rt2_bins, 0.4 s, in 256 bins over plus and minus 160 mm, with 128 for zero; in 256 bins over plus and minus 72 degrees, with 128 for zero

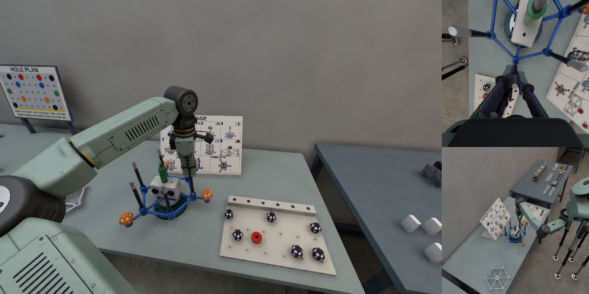R 684 -22 198, -1 1 -100, 99 -15 -1, 9. Base. Camera 242 -22 580, 81 -21 -55, -25 -97 0

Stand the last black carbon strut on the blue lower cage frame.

0 128 128 123 128 128 128 255 128 128 128
